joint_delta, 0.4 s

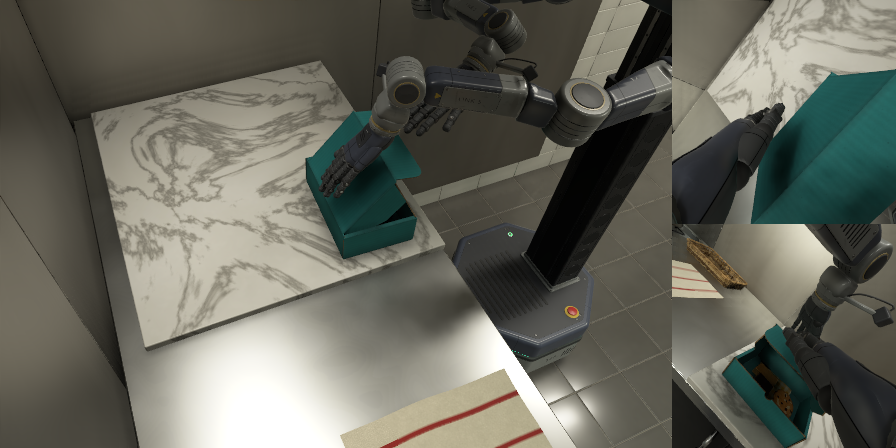R joints 23 78 -81 112 31 -81 67, 504 12 191, 30 9 -95, 91 28 31, 30, tips 56 104 75, 27 144 97, 5 154 102, -18 145 97, -40 123 85. L joints -3 93 -79 23 78 -80 10, 677 47 164, -33 9 -94, -91 25 34, 29, tips 55 -104 74, 27 -144 97, 5 -153 102, -18 -145 97, -40 -123 85. Torso joints 650. Base. Camera 1084 751 986, -27 -58 -77, -92 40 2

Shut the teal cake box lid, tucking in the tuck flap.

R496464464490449513520500t500500500m500500500r500500500l500500500 L549457496600479529538501t500500500i500500500m500500500r500500500 B500500500
